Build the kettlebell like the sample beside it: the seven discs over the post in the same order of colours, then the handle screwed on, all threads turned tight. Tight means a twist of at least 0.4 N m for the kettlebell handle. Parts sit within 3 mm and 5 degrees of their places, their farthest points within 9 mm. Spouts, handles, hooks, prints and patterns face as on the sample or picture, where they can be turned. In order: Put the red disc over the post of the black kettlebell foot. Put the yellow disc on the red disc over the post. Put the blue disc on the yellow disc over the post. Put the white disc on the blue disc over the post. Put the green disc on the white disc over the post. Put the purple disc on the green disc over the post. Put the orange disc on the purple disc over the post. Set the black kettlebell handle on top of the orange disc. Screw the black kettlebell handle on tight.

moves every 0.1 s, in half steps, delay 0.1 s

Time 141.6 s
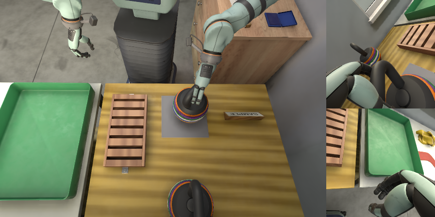C565 R432634371529591529435541436017t513524604i520554605m505554605e368575407 L534635326500600499523501597077t514505605i519416605m505415605e596571396

L496500504500524500500
L497500506500522500500t487488500
L497500506501522499500t488490500
L496500504501524499500i506511502
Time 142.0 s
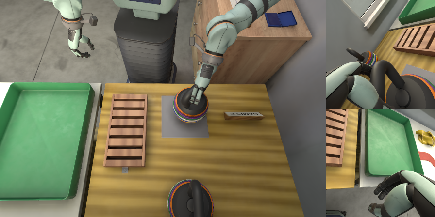C565 R432634371529591529435541436017t513524604i520554605m505554605e368575407 L534635326499600499532501595074t514503605i520417606m505415605e596571397

L497500506500524497500t487491500i506510502
L497500506500524497500
L497500506501524499500t487491500
L497500506500524500500t487491500
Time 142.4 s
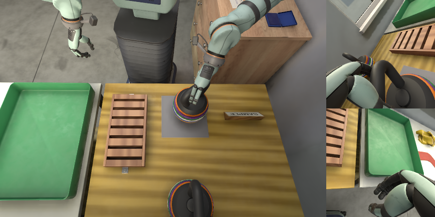C565 R432634371529591529435541436017t513524604i520554605m505554605e368575407 L534635326500600500542500591076t515504605i520416605m505415605e597572397

L497500506500522500500t486492500
L497500506501520499500i507510502
hold
hold
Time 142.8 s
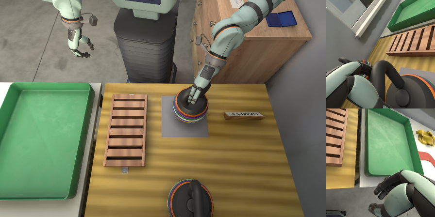C565 R432634371529591529435541436017t513524604i520554605m505554605e368575407 L534635326499600500549501587077t515506604i520416605m505415605e597572397

hold
L496500507500516497500
L496500507500522497500t487492501i505510502
L496500507500524500500
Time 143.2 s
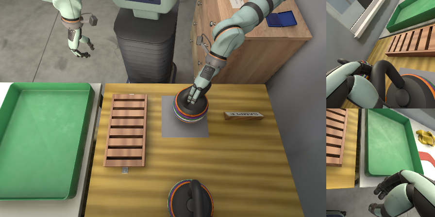C565 R432634371529591529435541436017t513524604i520554605m505554605e368575407 L534635326500600500552500586078t515506604i521416605m505415605e597572397

L496500507500524500500
L496500507500524497500
L496500507500524497500t485488501
L496500507500526500500
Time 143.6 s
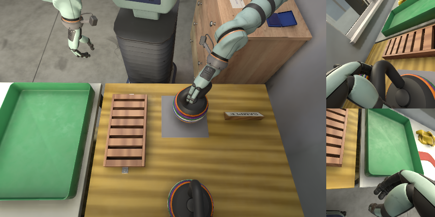C565 R432634371529591529435541436017t513524604i520554605m505554605e368575407 L534634326500600500560500580080t516508604i520415605m505415605e597573397

L496500507500526500500t485487501
L496500507500524497500
L496500507499524499500t484486501
L496500507499526499500
